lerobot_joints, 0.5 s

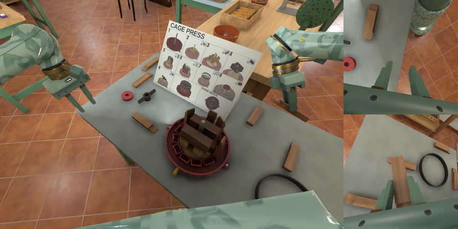R joints 98 53 -116 79 -137 136 78, 397 -455 176, -56 -29 -77, -82 33 47, 29. L joints 75 42 -71 82 129 -116 121, 497 237 172, -19 -19 -96, -69 72 -1, 35. Torso joints 386. Base. Camera 122 -10 592, 57 -8 -82, -13 -99 0
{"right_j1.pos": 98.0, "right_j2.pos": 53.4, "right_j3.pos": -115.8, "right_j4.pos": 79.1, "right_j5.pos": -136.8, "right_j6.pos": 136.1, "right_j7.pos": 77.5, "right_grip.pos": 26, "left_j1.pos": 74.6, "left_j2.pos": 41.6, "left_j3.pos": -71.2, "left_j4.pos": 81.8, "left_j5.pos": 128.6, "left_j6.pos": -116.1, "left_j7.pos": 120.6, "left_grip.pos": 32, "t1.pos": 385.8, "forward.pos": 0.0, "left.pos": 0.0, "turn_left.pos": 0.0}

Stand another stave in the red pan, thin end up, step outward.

{"right_j1.pos": 100.5, "right_j2.pos": 41.3, "right_j3.pos": -108.5, "right_j4.pos": 77.7, "right_j5.pos": -119.9, "right_j6.pos": 138.6, "right_j7.pos": 54.7, "right_grip.pos": 17, "left_j1.pos": 74.6, "left_j2.pos": 41.6, "left_j3.pos": -71.2, "left_j4.pos": 81.7, "left_j5.pos": 128.6, "left_j6.pos": -116.0, "left_j7.pos": 120.6, "left_grip.pos": 32, "t1.pos": 385.8, "forward.pos": 0.0, "left.pos": 0.0, "turn_left.pos": 0.0}
